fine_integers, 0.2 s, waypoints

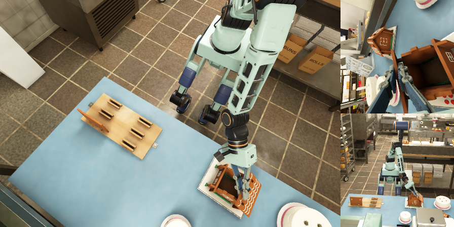R 602 314 140, 63 57 -53, -5 -65 -76, 6. Base. Camera 729 46 819, -36 -14 -92, -48 88 5
60204,31386,14037,-21864,4137,-7507,627,0,0,0

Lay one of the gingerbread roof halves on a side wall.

60114,30971,13637,-21866,4142,-7510,0,1,-12,0
